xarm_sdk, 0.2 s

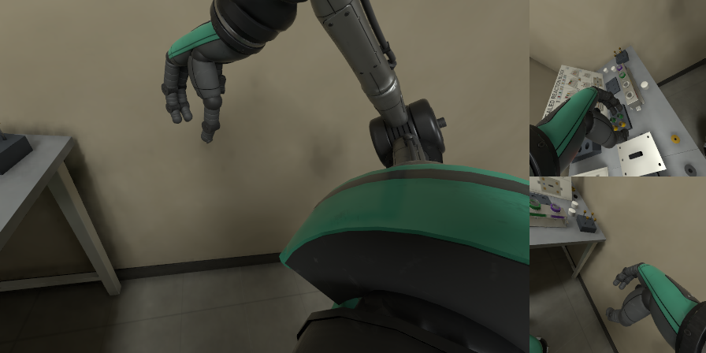R 380 -270 228, 0 1 -100, 99 -15 0, 46, tips 15 16 124, 24 77 125, 6 77 125, -10 40 66, -21 39 59. L 412 262 249, 0 0 -100, -83 56 0, 37, tips 15 -21 124, 23 -73 126, 6 -73 125, -10 -40 66, -22 -39 60. Base. Head -55 32. Camera 152 -72 391, 35 -69 -63, -80 -57 19
right.set_servo_cartesian([380.3, -269.6, 228.4, 179.9, -0.4, 81.2])
right.set_gripper_position(405)
right.move_thumb(14.6, 16.4, 124.1)
right.move_index(24.0, 77.0, 125.5)
right.move_middle(6.4, 77.3, 125.1)
right.move_ring(-9.8, 40.5, 65.9)
right.move_little(-21.1, 39.1, 59.2)
left.set_servo_cartesian([411.7, 261.7, 248.9, 179.9, 0.1, -124.0])
left.set_gripper_position(331)
left.move_thumb(14.9, -20.8, 124.3)
left.move_index(23.3, -73.4, 125.6)
left.move_middle(6.2, -73.0, 125.0)
left.move_ring(-10.2, -40.4, 66.0)
left.move_little(-21.6, -39.1, 59.8)
base.move(0.0, 0.0, 0.0)
head.move(-55.0, 32.1)

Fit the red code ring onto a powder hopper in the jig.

right.set_servo_cartesian([381.3, -270.3, 227.7, 180.0, -0.5, 81.2])
right.move_thumb(14.7, 17.0, 124.1)
right.move_middle(6.4, 77.6, 125.0)
right.move_ring(-9.9, 40.4, 65.1)
right.move_little(-21.7, 38.8, 59.3)
left.set_servo_cartesian([412.7, 260.8, 248.6, 179.8, 0.1, -124.0])
left.set_gripper_position(333)
left.move_thumb(15.0, -20.7, 124.3)
left.move_index(23.7, -73.0, 125.5)
left.move_middle(6.2, -73.1, 125.0)
left.move_ring(-10.3, -40.7, 65.9)
left.move_little(-20.7, -39.1, 59.1)
base.move(37.0, -31.6, 0.1)
